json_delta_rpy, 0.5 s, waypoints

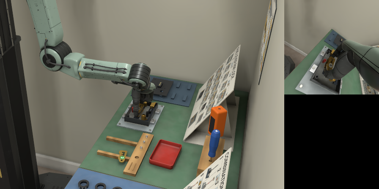R 461 53 43, -6 3 -100, 14 99 2, 39, tips 20 16 149, 20 95 150, 8 53 81, -13 50 71. Base. Camera 631 -1249 899, -10 85 -52, 99 14 4

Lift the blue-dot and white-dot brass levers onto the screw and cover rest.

{"arm": {"position": {"x": -12.2, "y": -31.7, "z": 22.1}, "rotation": {"roll": 0.0, "pitch": -0.1, "yaw": -3.0}, "grip": 0.20, "thumb": {"thumb_x": -0.1, "thumb_y": 5.5, "thumb_z": -0.2}, "index": {"index_x": 0.0, "index_y": -3.9, "index_z": 0.3}, "middle": {"middle_x": 0.0, "middle_y": 0.1, "middle_z": 0.0}, "ring": {"ring_x": 0.0, "ring_y": 0.0, "ring_z": -0.1}}}
